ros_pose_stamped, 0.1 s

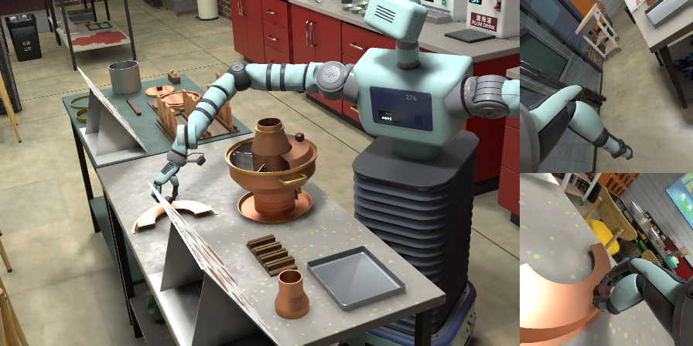R 561 -572 789, 0 0 -100, 92 -40 0, 21, tips 13 24 103, 18 57 105, 4 57 105. L 413 518 855, 0 0 -100, -100 6 0, 81, tips 12 10 103, 18 -89 104, 4 -89 105. Base. Camera 1799 654 1687, -73 -52 -44, -55 83 -7
right_pose: {position: {x: 0.5611, y: -0.5721, z: 0.7894}, orientation: {x: 0.836, y: 0.548, z: -0.002, w: 0.001}}
right_gripper: {position: 0.0208}
right_thumb: {thumb_x: 0.0131, thumb_y: 0.0236, thumb_z: 0.1034}
right_index: {index_x: 0.0178, index_y: 0.0569, index_z: 0.1047}
right_middle: {middle_x: 0.0037, middle_y: 0.0570, middle_z: 0.1046}
left_pose: {position: {x: 0.4130, y: 0.5181, z: 0.8553}, orientation: {x: -0.684, y: 0.729, z: 0.001, w: 0.002}}
left_gripper: {position: 0.0806}
left_thumb: {thumb_x: 0.0125, thumb_y: 0.0102, thumb_z: 0.1028}
left_index: {index_x: 0.0176, index_y: -0.0891, index_z: 0.1042}
left_middle: {middle_x: 0.0038, middle_y: -0.0894, middle_z: 0.1052}
base: {forward: 0.0000, left: 0.0000, turn_left: 0.000}

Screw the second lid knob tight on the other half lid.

right_pose: {position: {x: 0.5614, y: -0.5714, z: 0.7894}, orientation: {x: 0.842, y: 0.539, z: 0.000, w: -0.001}}
right_gripper: {position: 0.0045}
right_thumb: {thumb_x: 0.0148, thumb_y: 0.0387, thumb_z: 0.0991}
right_index: {index_x: 0.0176, index_y: 0.0470, index_z: 0.1022}
right_middle: {middle_x: 0.0037, middle_y: 0.0529, middle_z: 0.1030}
left_pose: {position: {x: 0.4129, y: 0.5182, z: 0.8553}, orientation: {x: -0.684, y: 0.729, z: 0.001, w: 0.002}}
left_thumb: {thumb_x: 0.0133, thumb_y: 0.0106, thumb_z: 0.1030}
left_index: {index_x: 0.0175, index_y: -0.0890, index_z: 0.1043}
